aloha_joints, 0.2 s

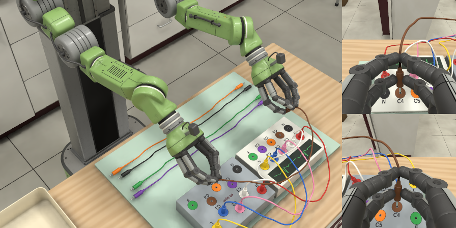R joints -3 -6 63 45 13 -51 104, 745 -165 185, 85 4 -53, 4 -100 -1, 0, tips 18 -5 148, 18 6 149, -18 9 147, -18 -13 147. L joints -3 -7 53 60 15 -57 106, 724 163 185, 85 -5 -53, -5 -100 1, 0, tips 18 7 148, 18 -5 148, -18 -9 147, -18 13 147. Torso joints 817. Base. Camera 1128 -628 1082, -50 44 -75, 67 75 -1
[-0.054, -0.121, 0.932, 1.052, 0.263, -0.988, 1.845, 0.00, 0.018, 0.007, 0.148, 0.018, -0.005, 0.148, -0.018, -0.009, 0.147, -0.018, 0.013, 0.147, -0.049, -0.098, 1.093, 0.777, 0.231, -0.883, 1.814, 0.00, 0.018, -0.005, 0.148, 0.018, 0.006, 0.149, -0.018, 0.009, 0.147, -0.018, -0.013, 0.147, 0.817, 0.000, 0.000, 0.000]

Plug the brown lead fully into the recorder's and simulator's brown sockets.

[-0.064, -0.173, 0.768, 1.062, 0.107, -0.425, 1.682, 0.00, 0.018, -0.003, 0.143, 0.018, 0.007, 0.141, -0.018, 0.003, 0.142, -0.018, 0.002, 0.143, -0.058, -0.137, 0.871, 0.863, 0.103, -0.351, 1.647, 0.00, 0.018, 0.004, 0.144, 0.018, -0.009, 0.142, -0.018, -0.004, 0.142, -0.018, -0.002, 0.143, 0.816, 0.000, 0.000, 0.000]
